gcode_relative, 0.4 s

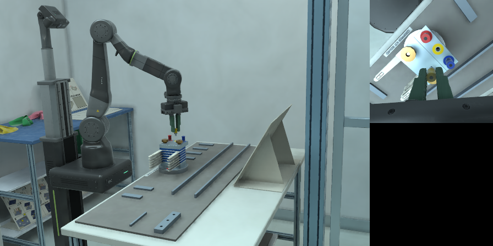R 432 82 190, 0 0 -100, 62 78 0, 14. Base. Camera 1190 -1470 585, -41 89 -21, 91 41 -4

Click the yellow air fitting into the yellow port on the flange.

G91 G1 X-9.1 Y24.5 Z-22.0 A-0.4 B0.0 C3.4 S0.2
